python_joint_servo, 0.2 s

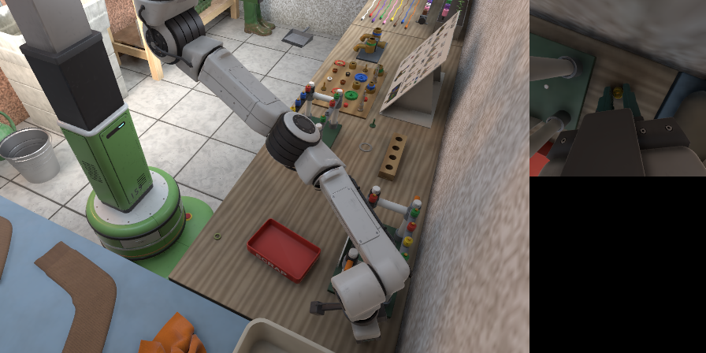R joints 7 68 74 34 -48 -75 -74, 951 -274 19, 25 15 -96, 50 -87 0, 21. Torso joints 505. Base. Camera 864 -631 837, -29 61 -74, 90 43 1
arm.servo_j([0.129, 1.181, 1.288, 0.590, -0.834, -1.308, -1.283])
arm.gripper.move(0.021)
torso.move(0.505)
base.move(0.000, 0.000, 0.000)

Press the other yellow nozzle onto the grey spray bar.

arm.gripper.move(0.000)
